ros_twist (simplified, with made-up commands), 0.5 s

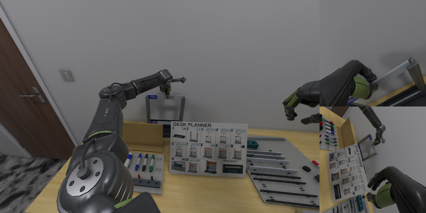R 548 70 478, 30 6 -95, -2 100 6, 11, tips 15 34 124, 23 60 126, 6 60 125, -10 40 66, -22 39 59. L 531 655 306, 9 9 -99, -59 -80 -13, 0, tips 15 -40 124, 24 -52 125, 6 -53 125, -10 -43 56, -22 -42 51. Base. Head 56 32. Camera 74 78 676, 48 70 -53, 83 -56 0

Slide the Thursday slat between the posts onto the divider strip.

right_twist: {linear: {x: 0.000, y: 0.000, z: 0.000}, angular: {x: 0.00, y: 0.00, z: 0.00}}
right_gripper: {position: 0.012}
right_thumb: {thumb_x: 0.000, thumb_y: 0.000, thumb_z: 0.000}
right_index: {index_x: 0.000, index_y: 0.000, index_z: 0.000}
right_middle: {middle_x: 0.000, middle_y: 0.000, middle_z: 0.000}
right_ring: {ring_x: 0.000, ring_y: 0.000, ring_z: 0.000}
right_little: {little_x: 0.000, little_y: 0.000, little_z: 0.000}
left_twist: {linear: {x: -0.001, y: 0.003, z: -0.171}, angular: {x: -0.06, y: 0.06, z: 0.00}}
left_gripper: {position: 0.000}
left_thumb: {thumb_x: 0.000, thumb_y: 0.000, thumb_z: 0.000}
left_index: {index_x: 0.000, index_y: 0.000, index_z: 0.000}
left_middle: {middle_x: 0.000, middle_y: 0.000, middle_z: 0.000}
left_ring: {ring_x: 0.000, ring_y: 0.000, ring_z: 0.000}
left_little: {little_x: 0.000, little_y: 0.000, little_z: 0.000}
cmd_vel: {linear: {x: 0.000, y: 0.000}, angular: {z: 0.000}}
head: {pan: 0.00, tilt: 0.00}
